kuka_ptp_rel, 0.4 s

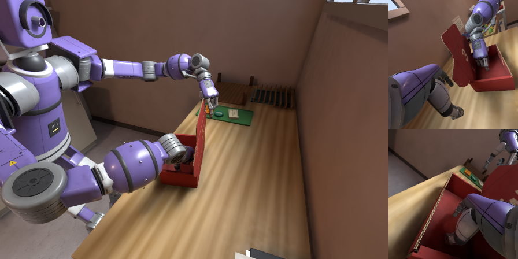R joints 99 26 -84 78 97 -53 -40, 543 13 837, 0 0 -100, 11 99 0, 30, tips 16 16 124, 16 79 125, 7 44 73, -10 40 64. L joints 92 48 -47 74 96 -72 -43, 611 238 969, 7 -12 -99, -52 84 -14, 40, tips 15 -9 124, 15 -84 125, 7 -43 74, -10 -40 66. Torso joints 403. Base. Camera 690 -450 1372, -16 79 -59, 98 19 -2

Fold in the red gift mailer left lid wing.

R: PTP_REL {A1 -0.02, A2 -0.02, A3 0.03, A4 -0.10, A5 0.07, A6 -0.03, A7 -0.11}
R: GRIP(38.0)
L: PTP_REL {A1 -5.24, A2 6.38, A3 1.22, A4 12.59, A5 -1.32, A6 5.89, A7 9.34}
